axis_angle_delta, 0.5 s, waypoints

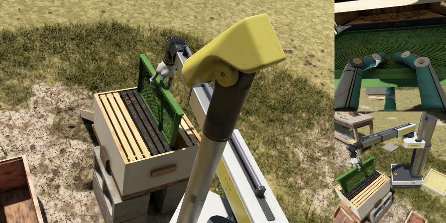R 701 577 860, -9 14 -99, -97 -25 5, 24, tips 0 -18 146, 15 8 146, -22 13 146. Camera -570 116 1894, 72 23 -66, 41 -90 14

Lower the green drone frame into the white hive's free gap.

position: 0.0 0.0 0.0; gripper: 5.9; thumb: 0.0 -1.8 0.0; index: 1.6 0.9 0.1; middle: -1.3 0.8 0.0
